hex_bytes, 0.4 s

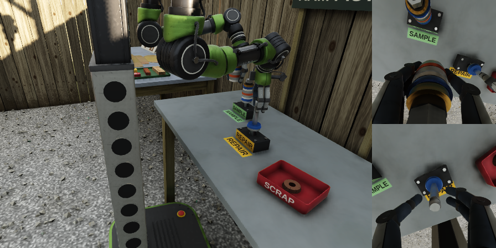R 281 352 854, 1 100 -2, 2 -2 -100, 45, tips 0 -32 145, 12 30 146, -12 31 146. L 225 292 1036, 0 100 0, 51 0 -86, 42, tips 0 26 151, 12 -32 152, -12 -34 152. Base. Camera 520, 1 45 89, 100 -2 0

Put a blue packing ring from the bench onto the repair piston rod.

8CFB3566380080080073180079D80E80086180E80086080E7F085E7FD800800800C93800800800800800800800800800800800800
